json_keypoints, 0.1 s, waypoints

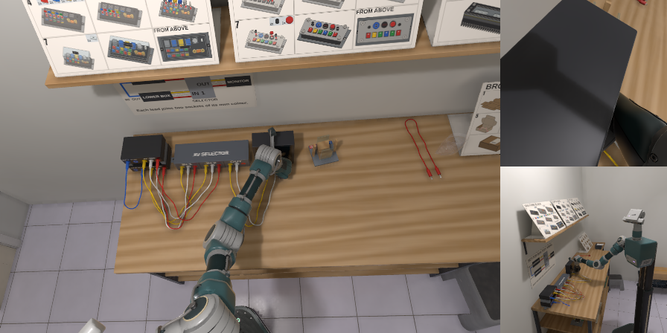R 436 -623 20, 42 21 -89, -55 -72 -43, 0, tips 17 35 106, 22 56 109, 7 45 62, -10 43 56, -22 42 51. Base. Camera -30 -301 1276, 38 -18 -91, -60 -79 -10
{"arm": {"points": [386.3, -647.7, 126.5, 441.7, -615.6, 24.5, 430.7, -630.0, 16.0], "thumb": [16.8, 35.2, 105.8], "index": [21.8, 55.9, 108.5], "middle": [6.7, 44.7, 62.5], "ring": [-9.9, 43.1, 55.7], "little": [-21.7, 41.8, 50.6]}, "base": [0.0, 0.0, 0.000]}

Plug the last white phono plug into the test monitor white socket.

{"arm": {"points": [384.6, -646.7, 125.8, 441.3, -612.4, 25.1, 428.7, -629.1, 15.0], "thumb": [15.8, 33.2, 105.8], "index": [18.5, 58.0, 107.8], "middle": [6.7, 44.5, 62.8], "ring": [-10.0, 42.9, 55.8], "little": [-21.2, 41.0, 51.1]}, "base": [0.3, -0.2, 0.001]}
